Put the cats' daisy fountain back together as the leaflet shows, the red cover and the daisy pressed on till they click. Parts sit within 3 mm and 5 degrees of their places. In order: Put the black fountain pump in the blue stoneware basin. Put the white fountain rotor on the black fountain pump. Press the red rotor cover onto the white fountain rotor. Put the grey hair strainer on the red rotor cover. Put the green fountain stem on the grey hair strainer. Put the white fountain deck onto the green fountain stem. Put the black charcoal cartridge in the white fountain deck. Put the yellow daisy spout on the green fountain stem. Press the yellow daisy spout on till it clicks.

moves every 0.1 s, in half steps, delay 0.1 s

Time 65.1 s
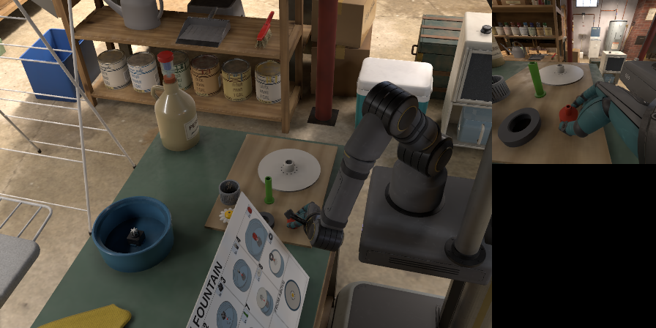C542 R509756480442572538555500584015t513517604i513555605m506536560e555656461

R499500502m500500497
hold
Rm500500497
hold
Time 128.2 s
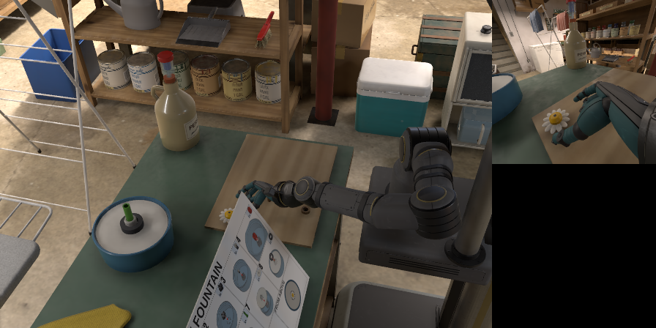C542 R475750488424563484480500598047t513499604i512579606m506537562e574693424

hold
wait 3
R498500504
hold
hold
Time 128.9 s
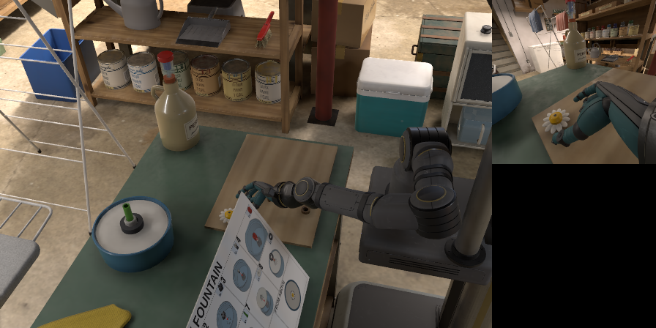C542 R475750488424563485480500598047t513499604i512579606m506537562e574693424

hold
R483512498t500502500i500499500
R467526494499498502500t500504500i500498500
R456534493t500509501i500492501m500500499
R460532495t500501500i500501500m500500501
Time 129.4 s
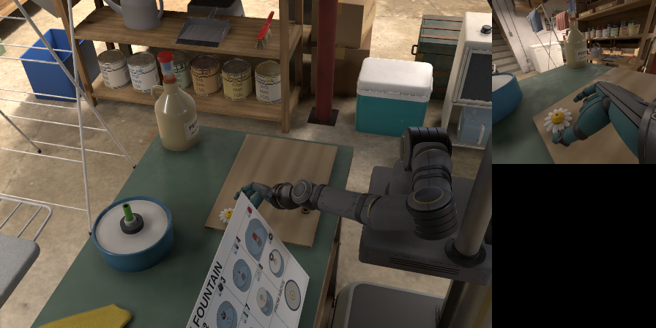C542 R473752488424563485480500598045t513500604i512578606m506537562e572695424

R474520498500500500500t500506500i500495500m500500499
Rt499497499i500503499m500500501
R497502501t500503500i501498500
Rt500496500i500503500
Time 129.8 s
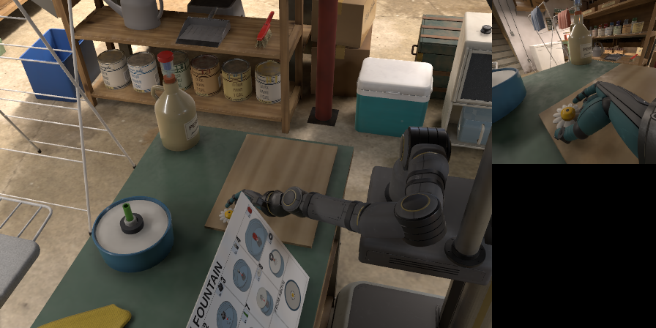C542 R468756487424563484480500598039t513504604i513575606m506537562e568699425

Ri500502500
Rt500502500i500499500
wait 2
Rt500504500i500498500
Rt500504500i500497500
hold
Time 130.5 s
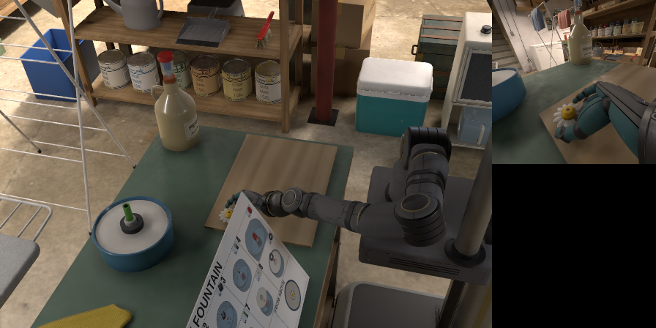C542 R468756487424563484480500598037t513506605i513575606m506537562e568699425

Rt500503500
Rt500502500m500500499
Rm500500497
Rt500503500i500497500
Rm500500497
Rm500500498
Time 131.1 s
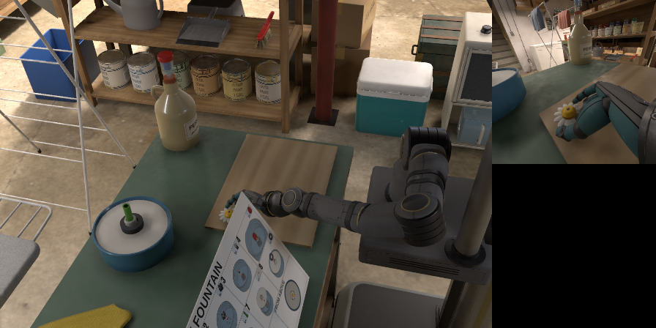C542 R468756487424563484480500598034t513508605i513573606m506537559e568699425

Ri500497500m500500498
hold
R499496502t500504500
R499480502
R496460503500498500500
R482438500500492500500
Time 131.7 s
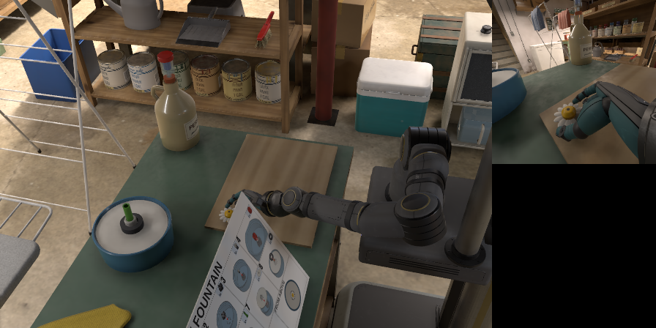C542 R467755487424563484480500598034t513508605i513573606m506537558e568698425

R463426496500484500500
R435424490500476500500
R414426484500472500500
R398430480500470500500
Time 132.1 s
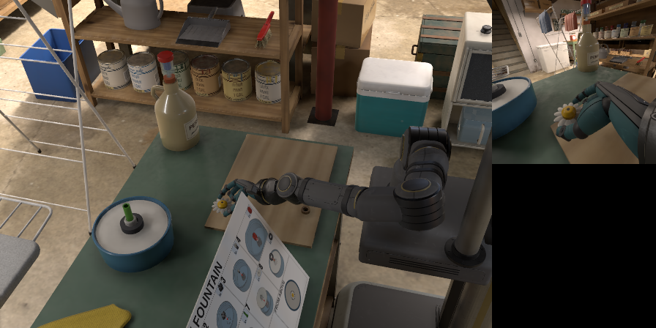C542 R462744485425563478472500596034t513509605i513573606m506537558e565689428

R391430479500470500500
R389434479500470500500
R387436478499470502500
R385442478499470502500
